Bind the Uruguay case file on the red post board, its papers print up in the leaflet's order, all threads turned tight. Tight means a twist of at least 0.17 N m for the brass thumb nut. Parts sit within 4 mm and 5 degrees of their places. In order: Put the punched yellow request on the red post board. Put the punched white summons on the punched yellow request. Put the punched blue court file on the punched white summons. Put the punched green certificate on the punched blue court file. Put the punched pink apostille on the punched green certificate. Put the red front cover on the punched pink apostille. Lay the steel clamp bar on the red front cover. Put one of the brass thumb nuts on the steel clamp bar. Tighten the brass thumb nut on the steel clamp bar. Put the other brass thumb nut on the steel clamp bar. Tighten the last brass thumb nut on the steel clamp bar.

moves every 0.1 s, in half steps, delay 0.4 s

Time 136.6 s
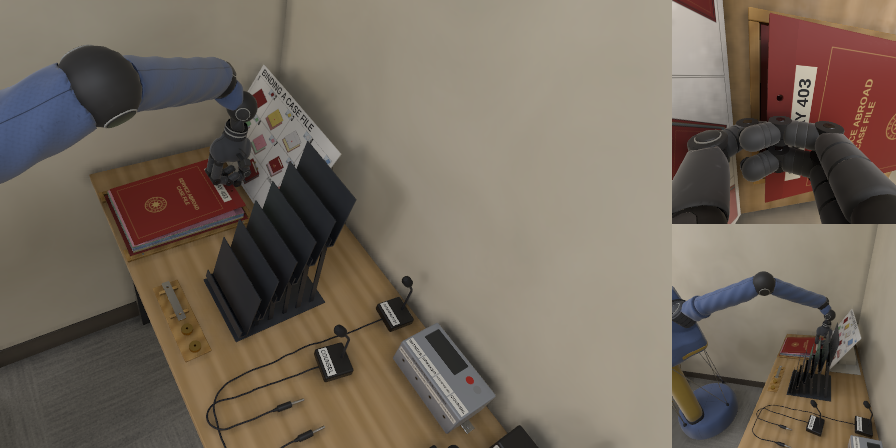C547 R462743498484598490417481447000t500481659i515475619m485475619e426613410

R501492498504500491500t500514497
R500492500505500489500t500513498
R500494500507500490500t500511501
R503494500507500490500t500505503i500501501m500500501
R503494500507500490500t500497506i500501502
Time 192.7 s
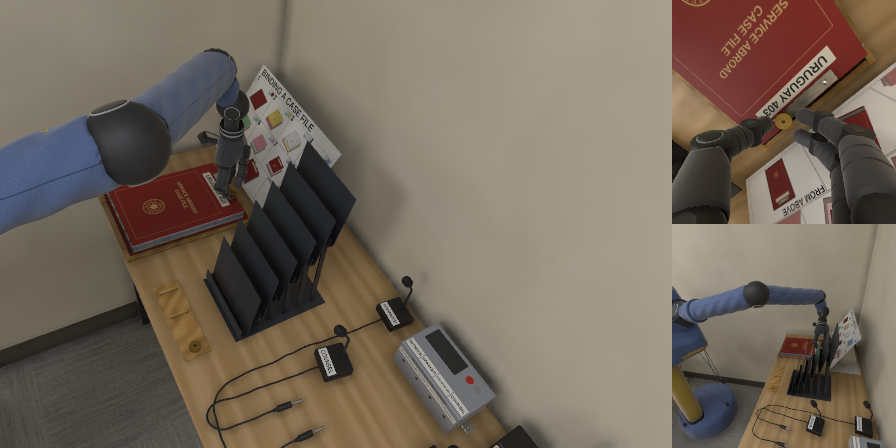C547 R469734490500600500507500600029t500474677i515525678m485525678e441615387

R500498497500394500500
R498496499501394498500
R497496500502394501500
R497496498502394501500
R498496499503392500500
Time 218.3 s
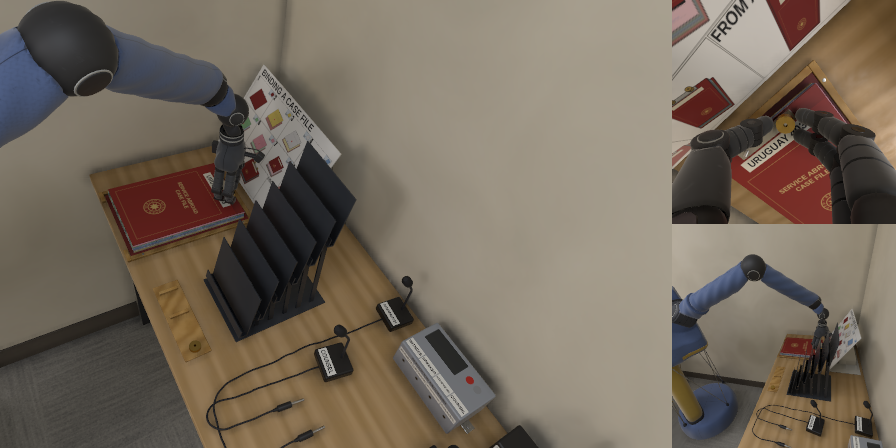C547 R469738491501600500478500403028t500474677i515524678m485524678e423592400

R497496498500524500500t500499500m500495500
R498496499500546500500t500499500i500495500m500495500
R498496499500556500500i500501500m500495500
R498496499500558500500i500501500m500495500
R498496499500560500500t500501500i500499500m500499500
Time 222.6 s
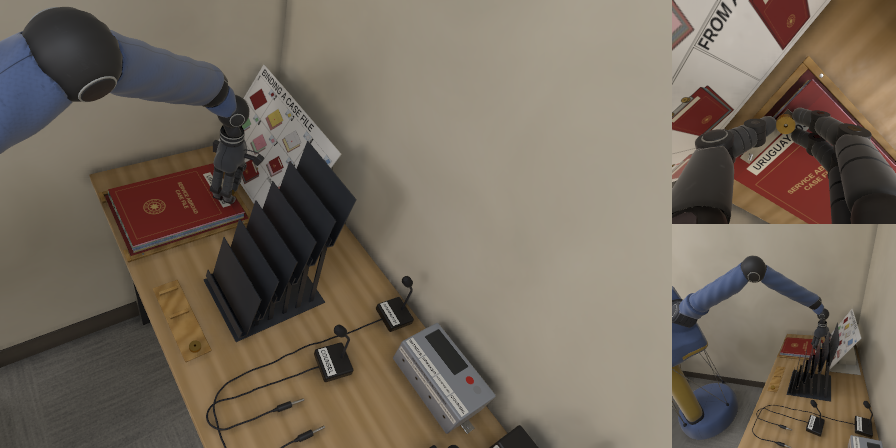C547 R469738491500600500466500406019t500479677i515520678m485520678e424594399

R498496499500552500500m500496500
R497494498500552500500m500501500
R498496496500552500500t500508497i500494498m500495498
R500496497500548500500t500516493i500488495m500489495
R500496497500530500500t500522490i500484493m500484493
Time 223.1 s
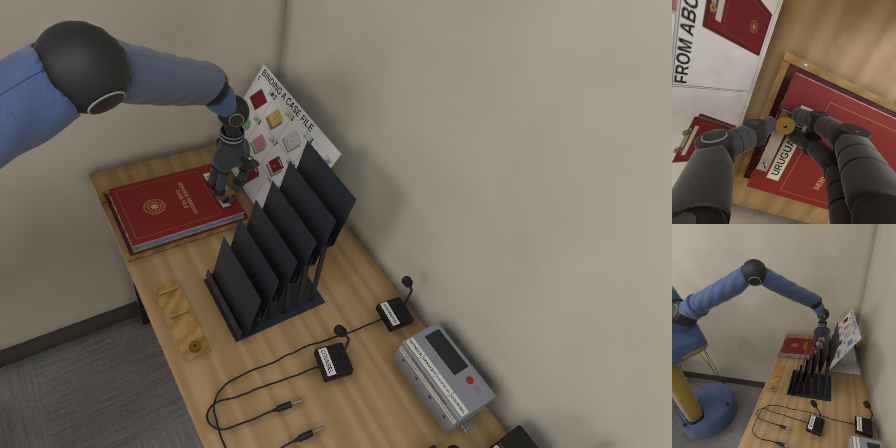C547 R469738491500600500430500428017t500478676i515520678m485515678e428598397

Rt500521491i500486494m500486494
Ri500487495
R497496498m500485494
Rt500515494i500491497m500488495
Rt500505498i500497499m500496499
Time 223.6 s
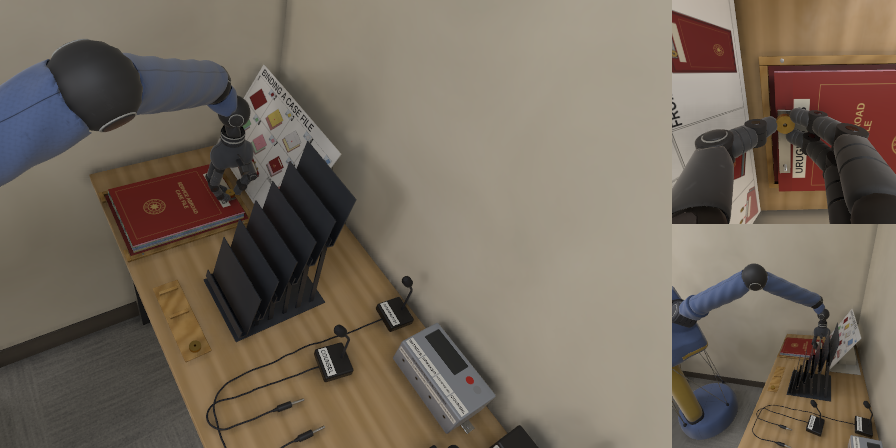C547 R469738491499600500411500454012t500480676i515516677m485514677e431601394

Rt500499500i500501500m500501500
Rt500498500i500502500m500503500
Rt500497500i500503500m500504500
R497494498t500497500i500504500m500505500
Ri500503500m500503500
Ri500502500m500506500
Ri500502500
Ri500502501m500505501
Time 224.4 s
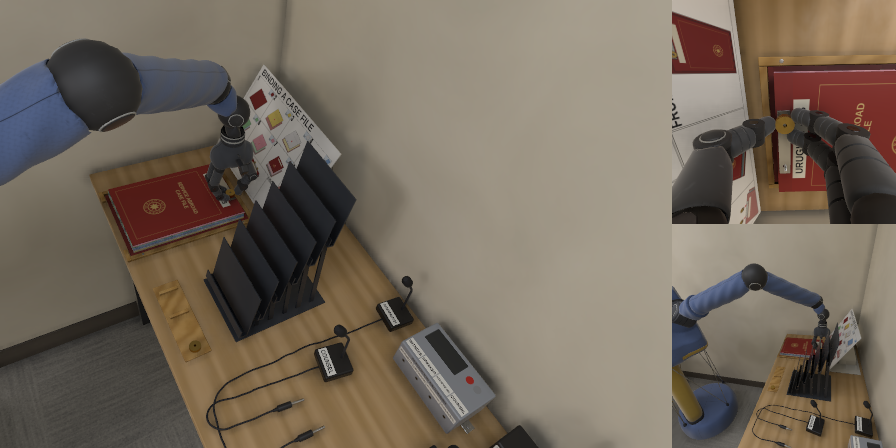C547 R469739490500600500411500454019t500477676i515519677m485516677e431601394

R498494499t500499501i500502501
R498476499i500502501
R495456494
R483442476
R468442452
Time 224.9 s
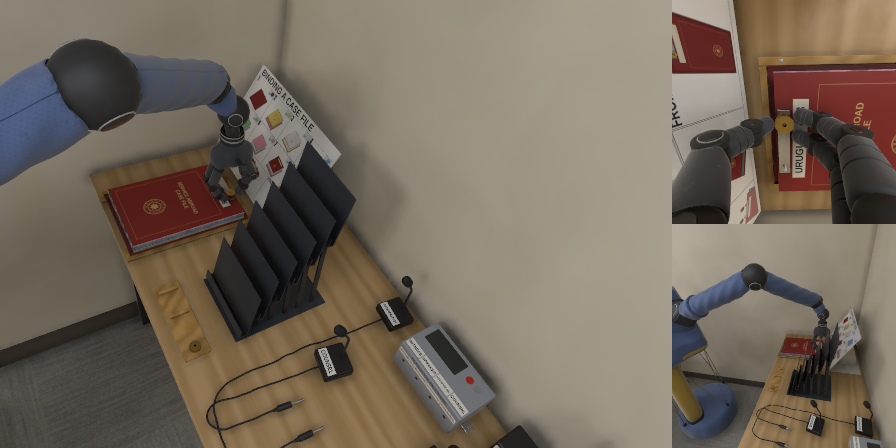C547 R469738490500600500411500454025t500475676i515522677m485523677e431601394

R455462428e522480432
R444488413e532494422
R442504406497498500500e533502420
R441504408e528502424
R438502408497496500500e523502423
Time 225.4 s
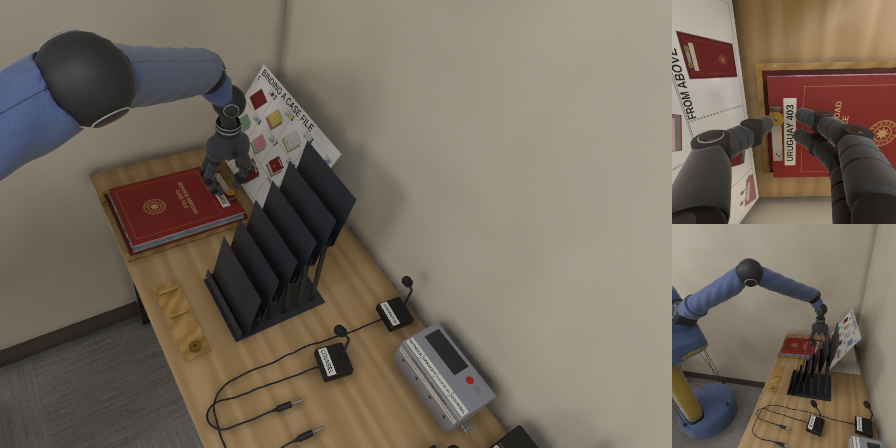C547 R465727484500600501411501454027t500474677i515524678m485524678e433592381

R439502407e518500427
R445502406499498502500e508488434
R453504404499498502500e505484432
R469504403497498500500
R483506404497496500500
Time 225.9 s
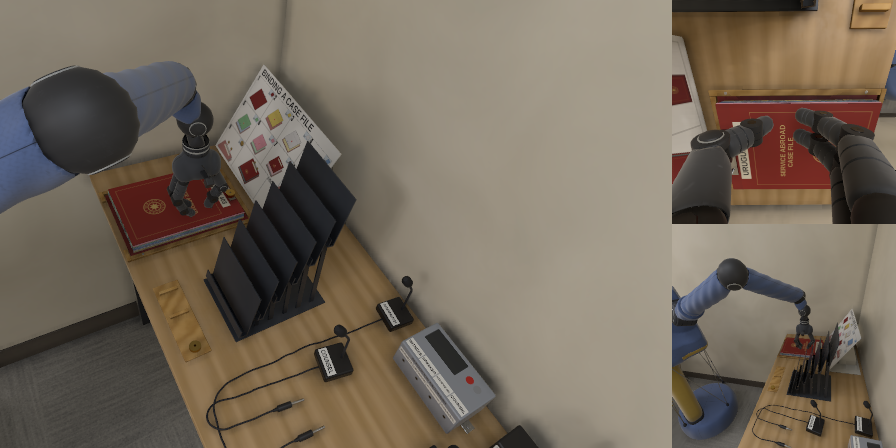C547 R450728460501600501412501453027t500474677i515524678m485524678e441591357

R500506401
R515506397499498502500
R530506396499498502500e489480430
R539508398499496502500
R545508400
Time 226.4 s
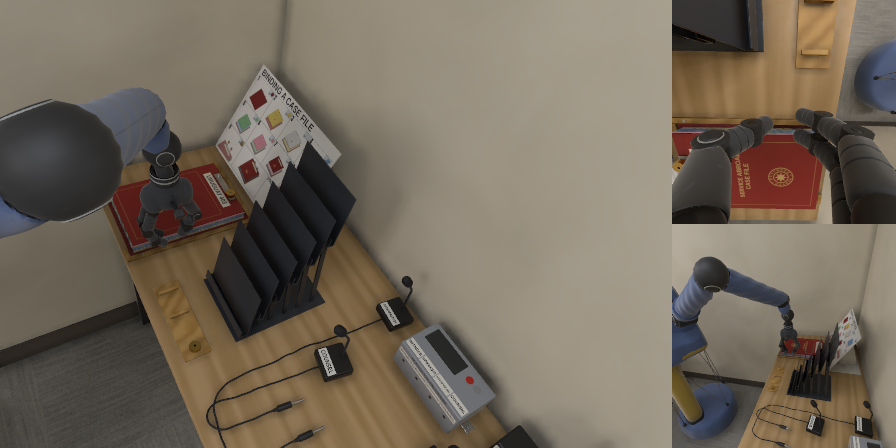C547 R441730434501600501413501451027t500474677i515524678m485524678e441587336

R544508401498498499500
R545506400498498499500
R544506401
R545506404500498500500
R542506412
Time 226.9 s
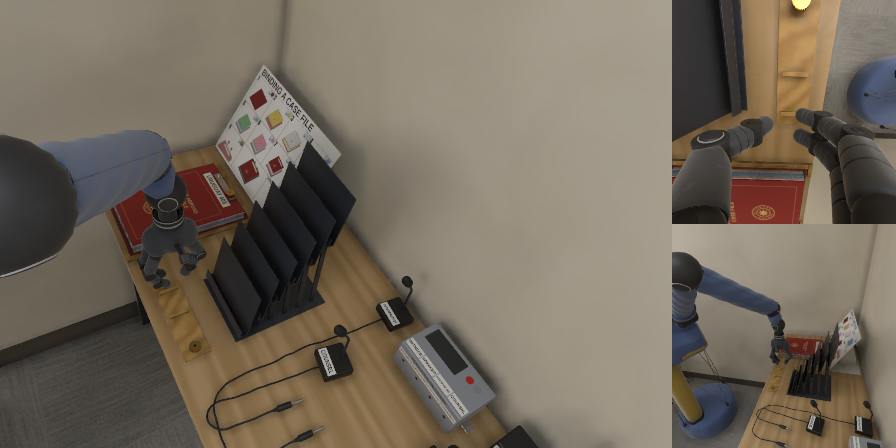C547 R450732410500600501414500449027t500474677i515524678m485524678e438582320

R534504426
R524502446
R513500468
R505498486
hold
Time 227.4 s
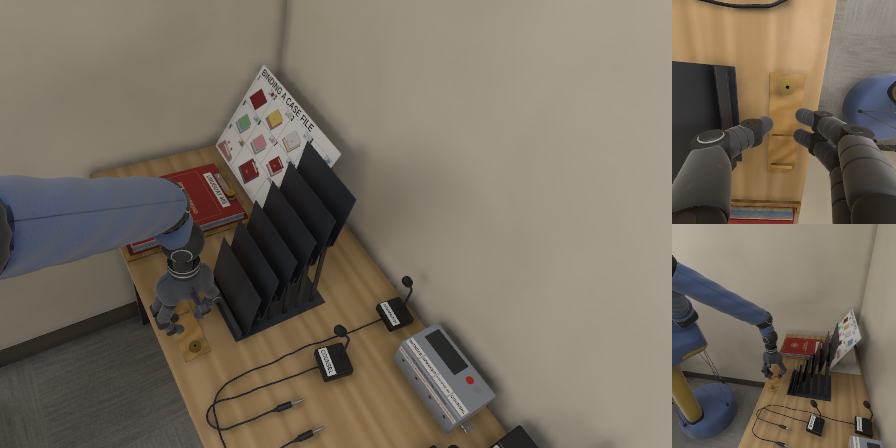C547 R463735383499600501415500447027t500474677i515524678m485524678e431575304

hold
hold
hold
hold
R497498500
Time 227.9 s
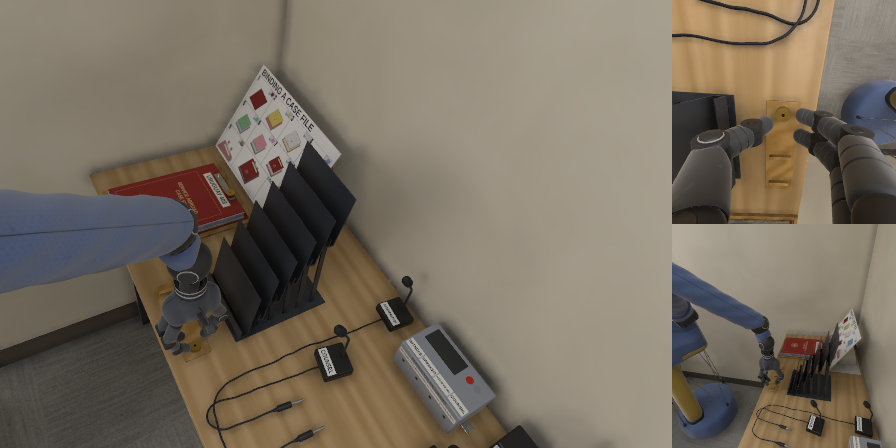C547 R466736377500600500415500447027t500474677i515524678m485524678e430575302

hold
R497498500
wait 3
R503520500
R506540502
R506542502498500499500
R503528500
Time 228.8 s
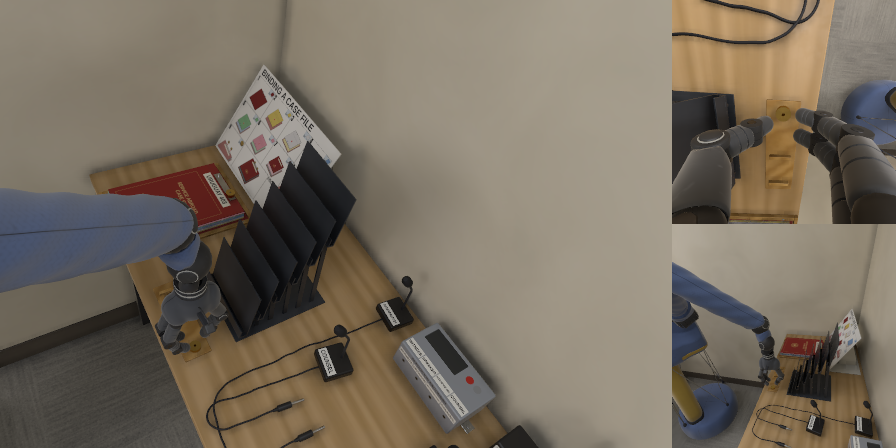C547 R466736377500600500415500447027t500474677i515524678m485524678e430575302

R498512499
R497500498
R497496498
hold
Rt500505500i500496500m500496500
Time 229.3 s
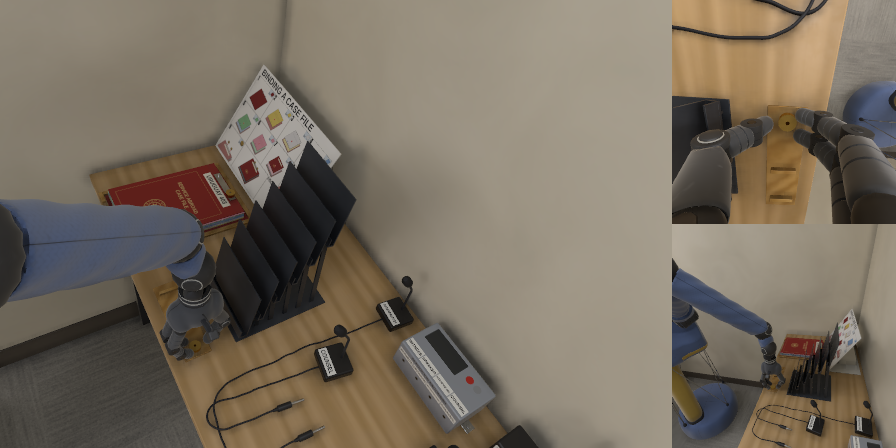C547 R468745378500600499415500447027t500474677i515524678m485524678e435580306

Rt500506500i500495500m500495500
Rt500506500i500495500
Rt500506500i500495500m500495500
Rt500503500i500494500m500495500
Rt500502499i500499499m500499500
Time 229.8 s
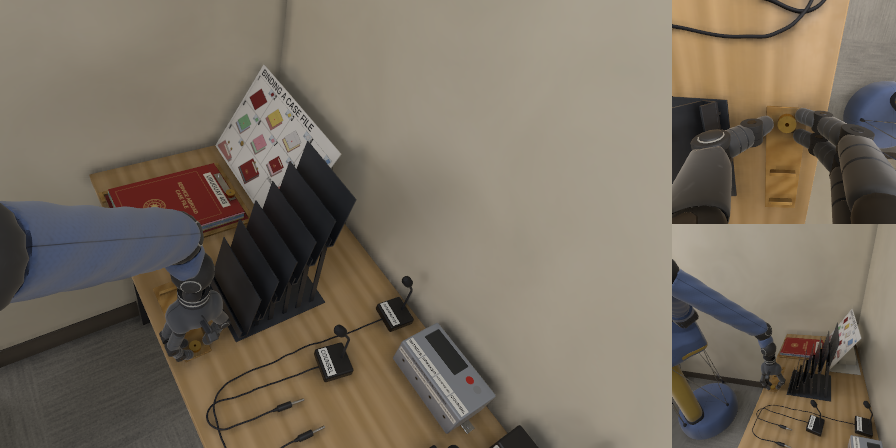C547 R468745377500600499415500447026t500475677i515524678m485523678e435580306

Rt500505498i500496498m500498499
Rt500509496i500494497m500496498
R498494499t500511496i500492497m500493497
R498480499
R497462500i500491497
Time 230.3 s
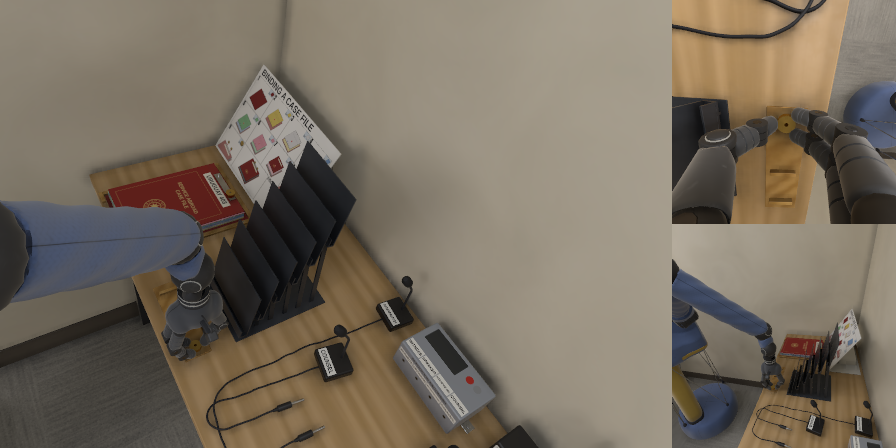C547 R467745377500600499415500447016t500480677i515519679m485518679e435580306

R492442511
R485432528
R470446555
R457468580
R452484594
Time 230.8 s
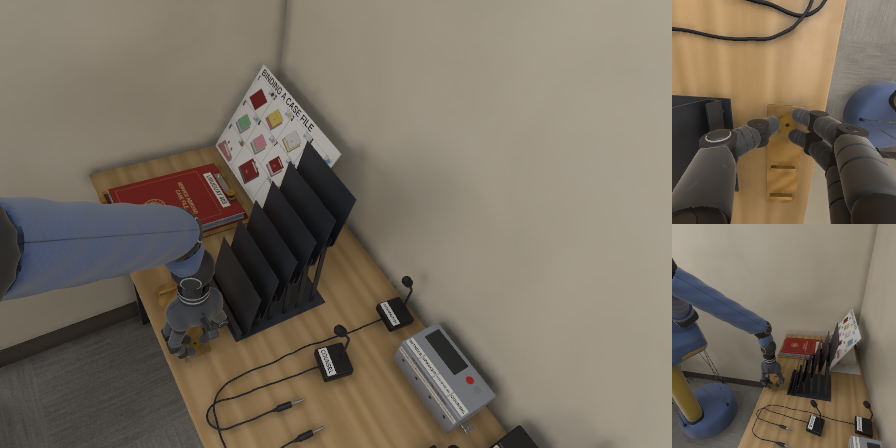C547 R467740378500600499415500447013t500483676i515519678m485517677e432576304

R451488598
R451488595e524522562
R449486594
R449484594
R452486594
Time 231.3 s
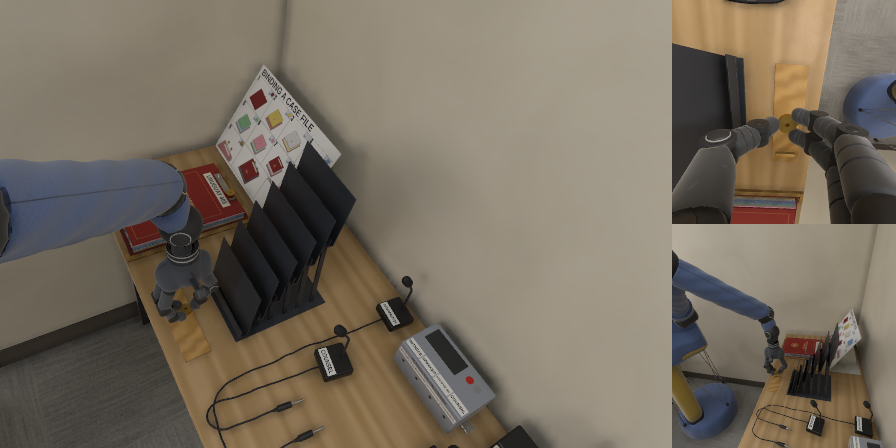C547 R458730396501600499415500447013t500483676i515519678m485517677e434577313

R458488596
R464488597e517528576
R474490597e520536571
R485492593e519540570
R497494589e509530573
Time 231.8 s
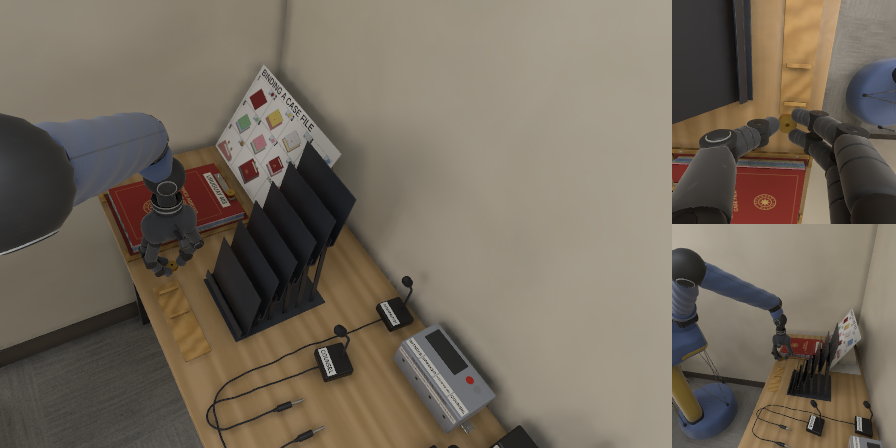C547 R445727423500600499415500447013t500483676i515519678m485517677e439582332

R506494591e499518580
R515494592e491512585
R522496592e487510587
R528498591e482510586
R529498593e477512590
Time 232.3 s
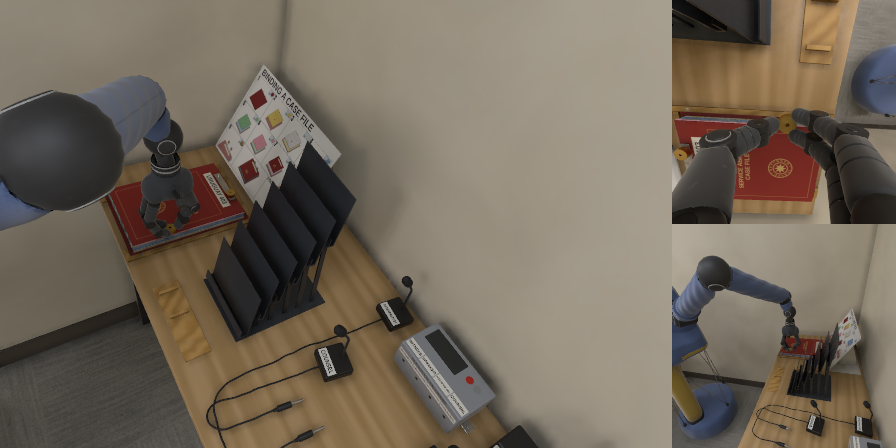C547 R441726446500600499415499447013t500483676i515519678m485517677e441588348

R531498594e473514592
R533498598e470518597
R534496601e466522599
R534498601e462528601
R533498598e464536597
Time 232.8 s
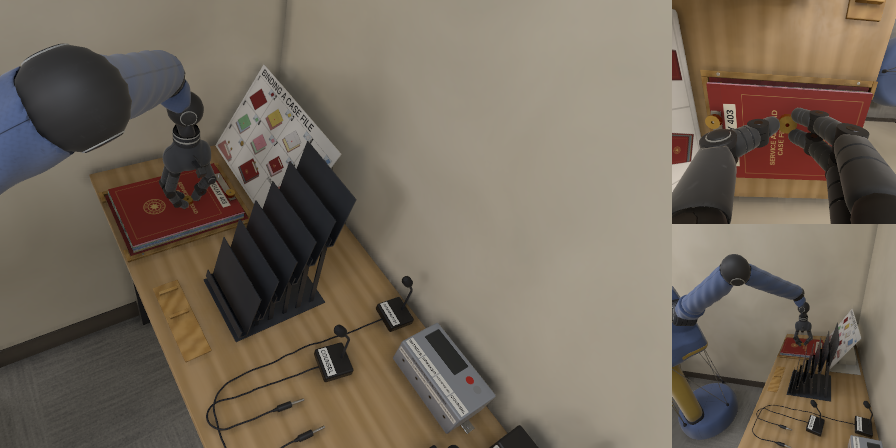C547 R448726474500600499415499447013t500483676i515519678m485517677e433590377

R528506587e472548586
R524514569
R513524537
R505522511
R501512496504502498500
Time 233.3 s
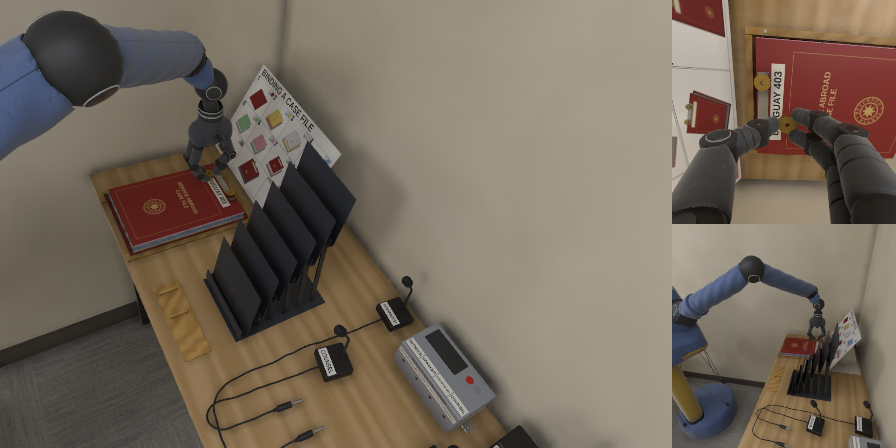C547 R456727501499600499415499447013t500483676i515519678m485517677e423596403

hold
hold
R497496500
hold
hold
